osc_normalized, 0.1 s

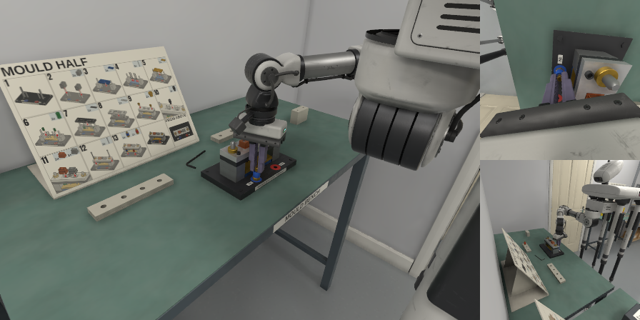R 523 -53 53, -1 0 -100, 93 36 -1, 9. Base. Camera 137 403 418, 60 -62 -51, -70 -71 4

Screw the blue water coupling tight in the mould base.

[-0.003, -0.002, -0.001, -0.002, -0.018, -0.331, 1.00, 0.000, 0.000, 0.000]
